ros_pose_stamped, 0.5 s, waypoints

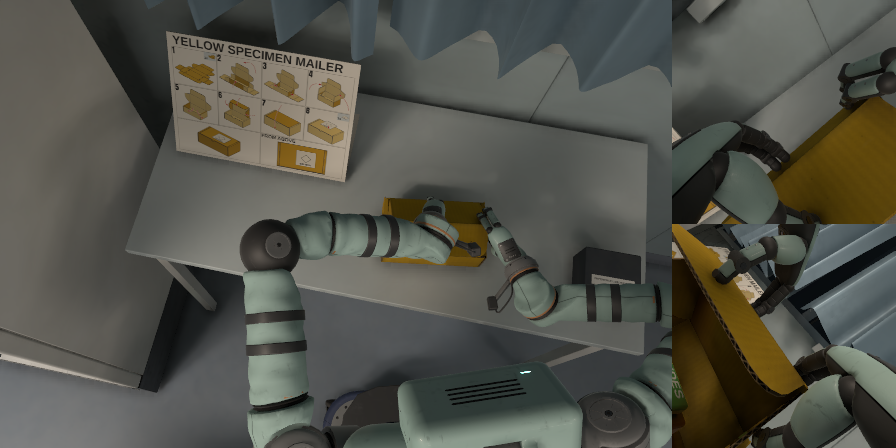R 490 -177 933, 68 7 -73, 67 34 66, 39, tips 12 13 105, 18 66 105, 4 64 105. L 486 -65 957, -6 -12 -99, -99 12 5, 55, tips 13 -6 105, 17 -73 105, 3 -73 106. Base. Camera 94 168 2070, 35 -3 -94, -7 -100 0
right_pose: {position: {x: 0.4896, y: -0.1771, z: 0.9334}, orientation: {x: 0.524, y: 0.767, z: 0.236, w: 0.283}}
right_gripper: {position: 0.0391}
right_thumb: {thumb_x: 0.0121, thumb_y: 0.0133, thumb_z: 0.1047}
right_index: {index_x: 0.0177, index_y: 0.0655, index_z: 0.1054}
right_middle: {middle_x: 0.0035, middle_y: 0.0645, middle_z: 0.1047}
left_pose: {position: {x: 0.4865, y: -0.0650, z: 0.9575}, orientation: {x: 0.663, y: -0.746, z: 0.024, w: 0.064}}
left_gripper: {position: 0.0546}
left_thumb: {thumb_x: 0.0127, thumb_y: -0.0059, thumb_z: 0.1046}
left_index: {index_x: 0.0174, index_y: -0.0728, index_z: 0.1054}
left_middle: {middle_x: 0.0033, middle_y: -0.0732, middle_z: 0.1055}
base: {forward: 0.0000, left: 0.0000, turn_left: 0.000}

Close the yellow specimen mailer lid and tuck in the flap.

right_pose: {position: {x: 0.4823, y: -0.2303, z: 0.9594}, orientation: {x: 0.524, y: 0.767, z: 0.236, w: 0.284}}
right_gripper: {position: 0.0514}
right_thumb: {thumb_x: 0.0125, thumb_y: 0.0072, thumb_z: 0.1047}
right_index: {index_x: 0.0177, index_y: 0.0714, index_z: 0.1054}
right_middle: {middle_x: 0.0035, middle_y: 0.0712, middle_z: 0.1053}
left_pose: {position: {x: 0.4905, y: -0.0641, z: 0.9300}, orientation: {x: 0.649, y: -0.750, z: 0.129, w: 0.000}}
left_gripper: {position: 0.0322}
left_thumb: {thumb_x: 0.0130, thumb_y: -0.0150, thumb_z: 0.1048}
left_index: {index_x: 0.0174, index_y: -0.0678, index_z: 0.1054}
left_middle: {middle_x: 0.0034, middle_y: -0.0679, middle_z: 0.1054}
base: {forward: 0.0001, left: 0.0001, turn_left: 0.000}
